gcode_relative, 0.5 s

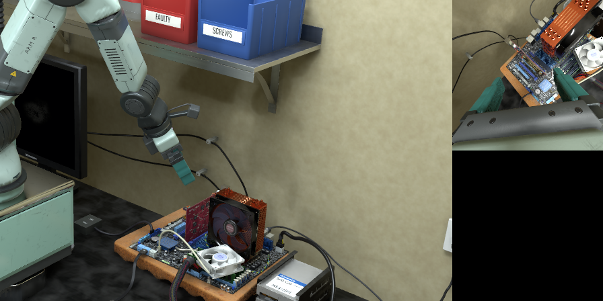R 226 343 244, 17 49 -85, 81 -57 -17, 94. Camera 1194 -933 961, -51 77 -39, 82 58 7

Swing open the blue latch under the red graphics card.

G91 G1 X-7.8 Y6.8 Z-23.4 A-1.7 B-2.9 C19.7 S94.0
